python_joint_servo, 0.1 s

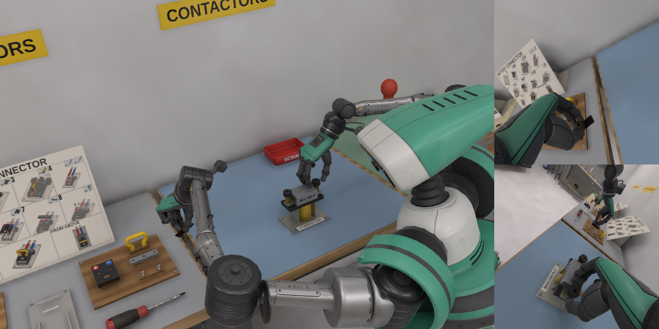R joints 148 73 -117 120 -63 59 160, 478 -182 119, 1 0 -100, 47 88 0, 32, tips 16 23 124, 23 70 125, 6 70 125, -10 41 62, -22 40 56. L joints 123 45 -95 88 77 -68 43, 674 180 122, 0 0 -100, -100 7 0, 6, tips 15 -36 124, 23 -59 125, 6 -55 125, -10 -43 56, -22 -42 51. Torso joints 119. Base. Camera -110 856 896, 54 -67 -51, -81 -58 -9
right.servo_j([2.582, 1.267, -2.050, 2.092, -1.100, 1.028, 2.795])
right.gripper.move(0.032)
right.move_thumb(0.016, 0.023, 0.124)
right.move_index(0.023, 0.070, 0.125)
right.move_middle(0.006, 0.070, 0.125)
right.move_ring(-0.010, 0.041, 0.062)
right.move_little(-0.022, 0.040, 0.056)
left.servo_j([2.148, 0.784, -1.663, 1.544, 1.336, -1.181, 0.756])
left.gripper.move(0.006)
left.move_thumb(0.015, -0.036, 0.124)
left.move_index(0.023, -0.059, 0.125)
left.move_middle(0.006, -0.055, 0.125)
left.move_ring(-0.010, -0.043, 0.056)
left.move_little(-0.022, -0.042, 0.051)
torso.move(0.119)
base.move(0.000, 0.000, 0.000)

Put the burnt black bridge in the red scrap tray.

right.servo_j([2.590, 1.255, -2.023, 2.066, -1.052, 1.067, 2.753])
right.gripper.move(0.046)
right.move_thumb(0.015, 0.015, 0.124)
right.move_index(0.023, 0.079, 0.125)
right.move_middle(0.006, 0.079, 0.125)
right.move_ring(-0.010, 0.040, 0.065)
right.move_little(-0.022, 0.040, 0.058)
left.gripper.move(0.000)
left.move_thumb(0.017, -0.047, 0.120)
left.move_index(0.022, -0.050, 0.122)
left.move_middle(0.006, -0.053, 0.124)
left.move_ring(-0.010, -0.044, 0.055)
left.move_little(-0.021, -0.042, 0.051)
